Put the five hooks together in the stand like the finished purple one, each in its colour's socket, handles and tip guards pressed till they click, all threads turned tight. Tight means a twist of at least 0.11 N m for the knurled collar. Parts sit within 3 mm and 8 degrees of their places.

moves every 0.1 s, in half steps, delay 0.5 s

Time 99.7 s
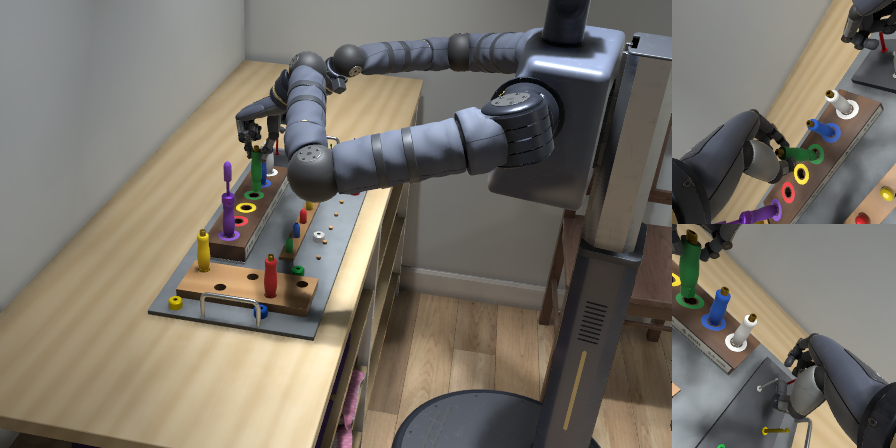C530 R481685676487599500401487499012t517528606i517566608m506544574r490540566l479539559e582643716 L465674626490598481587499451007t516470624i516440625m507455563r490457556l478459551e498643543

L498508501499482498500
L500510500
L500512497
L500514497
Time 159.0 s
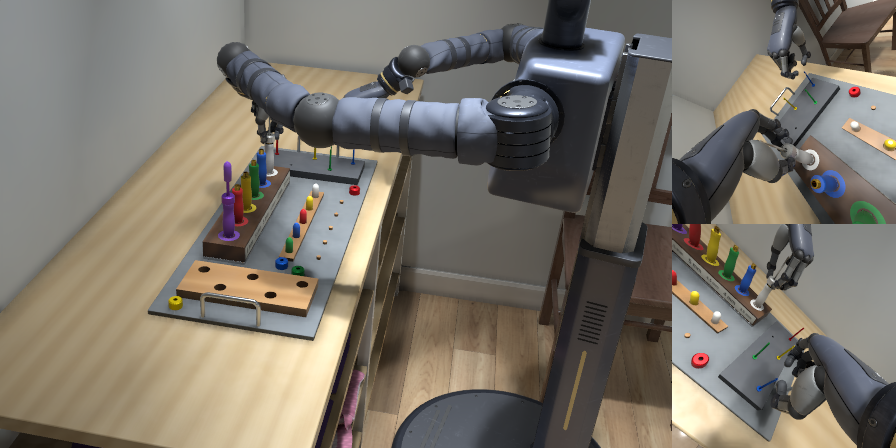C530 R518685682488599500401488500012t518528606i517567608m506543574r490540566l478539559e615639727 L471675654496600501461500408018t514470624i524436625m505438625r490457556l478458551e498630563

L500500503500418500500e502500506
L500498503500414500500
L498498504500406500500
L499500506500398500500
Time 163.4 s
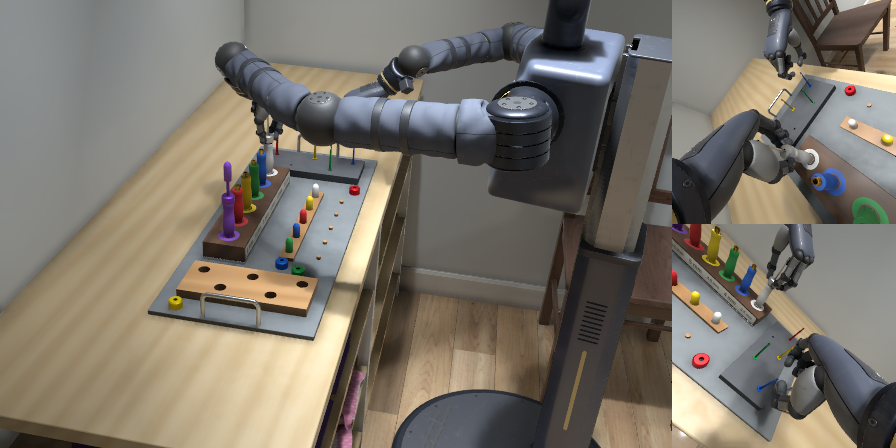C530 R518685681488599500401488500012t518528606i517567608m506543574r490540566l478539559e615638728 L470675654497600502444500417017t515470624i524438625m506438625r490457556l478458551e500630571

L504498499500450500500t500502500i500497500m500498500
L503500498500424500500t501502500m500498500
L503500498500416500500e485478434
L503498500502418499500i500499500
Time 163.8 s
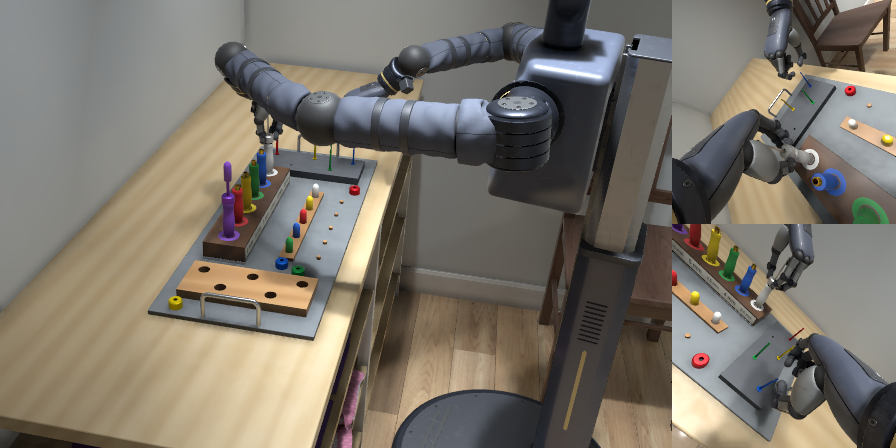C530 R518685681488599500401488500012t518528606i517567608m506543574r490540566l478539559e615638728 L470675654497600502446500416018t515470624i524438625m507437625r490457556l478458551e500630569

L502500503502420499500
L503500505500420500500m500500499
L501498504500418500500
L498498504500414500500
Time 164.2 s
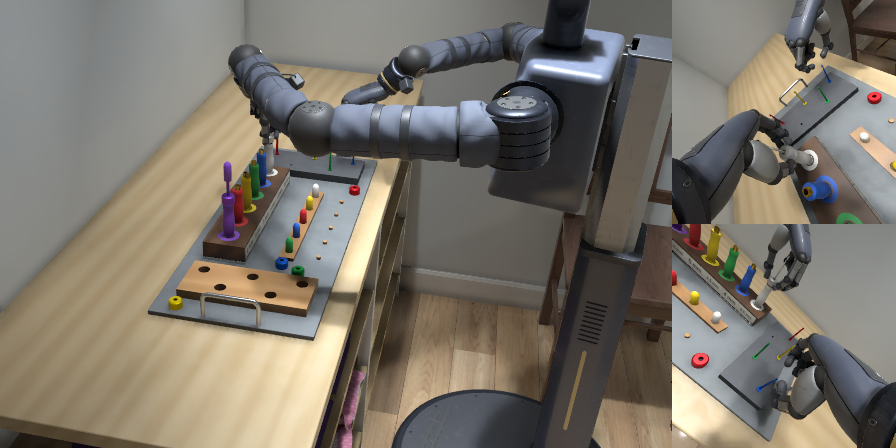C530 R518685681488599500401488500012t518528606i517567608m506543574r490540566l478539559e615638728 L471675653496600500486499401023t515473624i524435625m507434626r490457556l478458551e496629556

L498500504500404500500t500499500
L498500504500396500500m500501500
L498500504500392500500
L497500502500392500500
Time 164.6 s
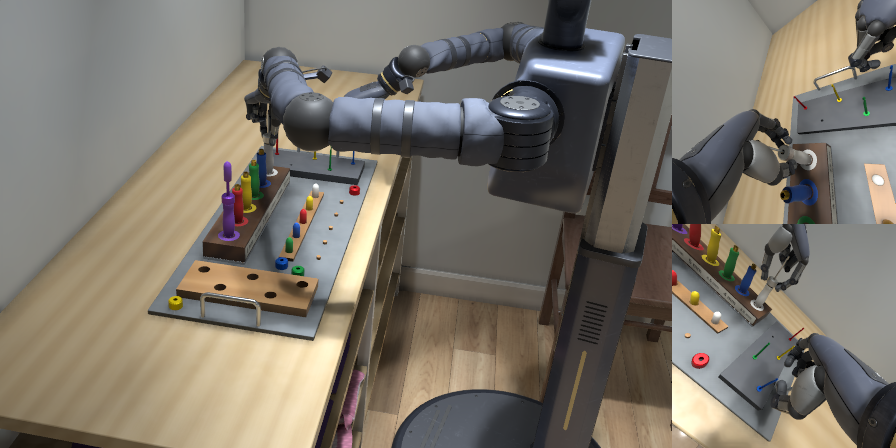C530 R518685681488599500401488500012t518528606i517567608m506543574r490540566l478539559e615638728 L472675654497600498545500410024t515473624i524435625m507434625r490457556l478458551e496622554

L497500502500392500500i500499500m500499500r500501502l500501501e541504601
L500500500499396498500t500501500
L502500496497404500500l500500501
L504502495497416500500r500502503l500500503
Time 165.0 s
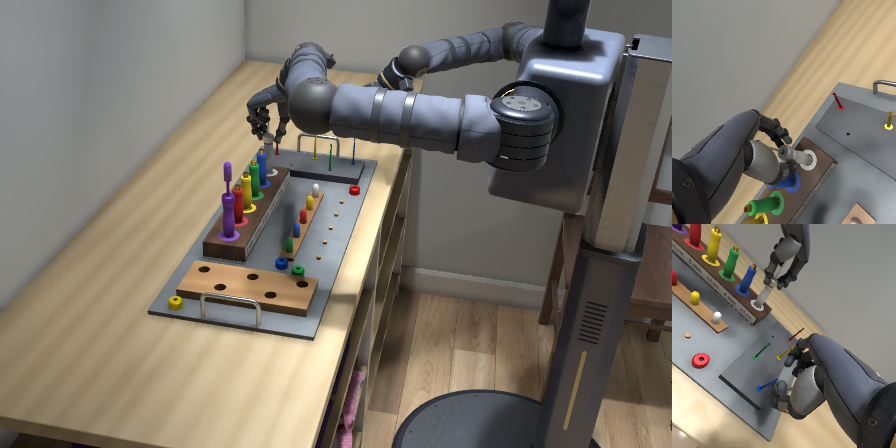C530 R518685681488599500401488500012t518528606i517567608m506543574r490540566l478539559e615638728 L471675654499600497593500463023t515473624i524435625m507434625r490457556l478458551e499621568

L502500496499448498500r500502503
hold
L502500499500498500500r500500502l500500502
hold
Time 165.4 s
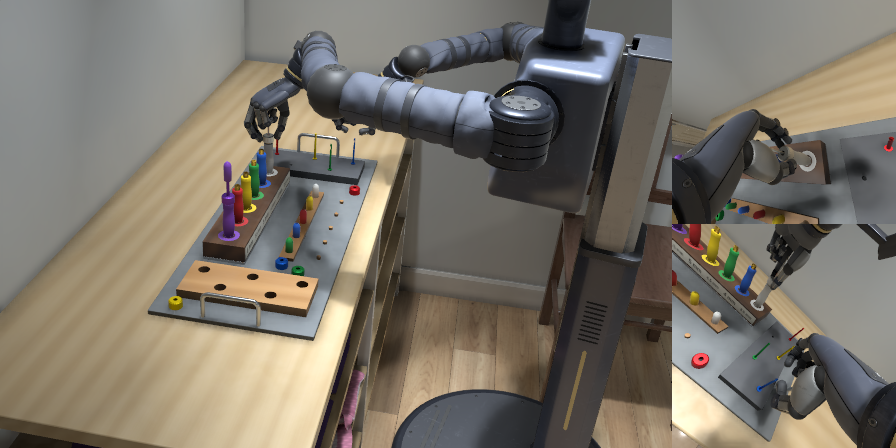C530 R518685681488599500401488500012t518528606i517567608m506543574r490540566l478539559e615638728 L470675655501600498591500540024t515473624i524434625m507433625r490458558l478459552e509623589

Lt500496500i500504500m500504500r500500505l501502505
L502500499500504500500
L502500496500508500500t500496500i499500500m500505500l501501503
L502500496500512500500t500496500i500498500m500499500
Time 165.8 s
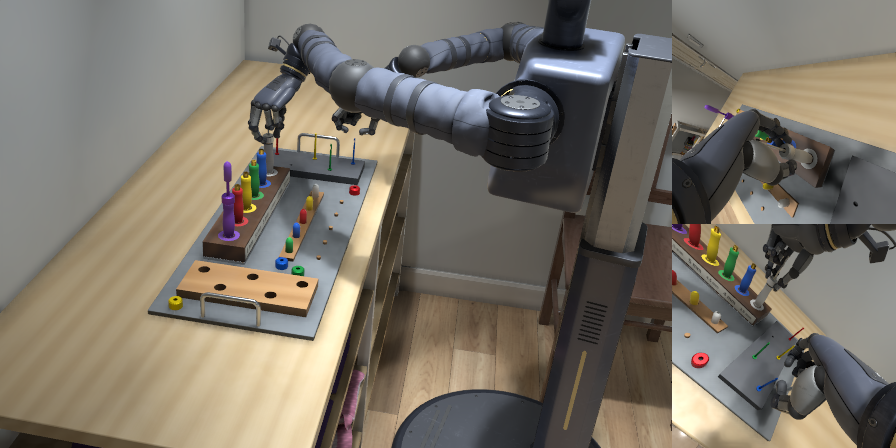C530 R518685682488599500401488500012t518528606i517567608m506543574r490540566l478539559e615638728 L471675654503600497574500567025t515473624i524434625m507432625r490460561l478459555e514624596

L502500496500522500500t500495499i499504499m499501499
L499500496500554500500t500491497i499508498m499504498r500500497l500500497e458486442
L499500496500584500500t500496498i499506499m500503499l501500497
L499500496502598499500t500494498i499506498m500503499r500500497
